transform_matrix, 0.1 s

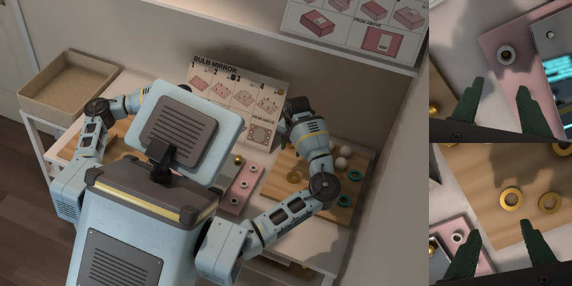R 594 -278 168, 0 -5 -100, -18 -98 4, 50. L 543 134 94, 2 0 -100, -62 -78 -1, 43. Base. Camera -596 -493 1470, 62 27 -74, 42 -91 2
right matrix: 0.984 -0.178 0.003 0.594 -0.178 -0.983 -0.046 -0.278 0.011 0.045 -0.999 0.168; gripper: 0.050
left matrix: 0.781 -0.624 0.017 0.543 -0.624 -0.781 -0.002 0.134 0.015 -0.009 -1.000 0.094; gripper: 0.043
base: 0.000 0.000 0.000

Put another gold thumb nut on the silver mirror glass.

right matrix: 0.984 -0.179 0.003 0.594 -0.178 -0.983 -0.046 -0.278 0.011 0.045 -0.999 0.168
left matrix: 0.901 -0.433 0.008 0.538 -0.433 -0.901 -0.002 0.191 0.008 -0.002 -1.000 0.091
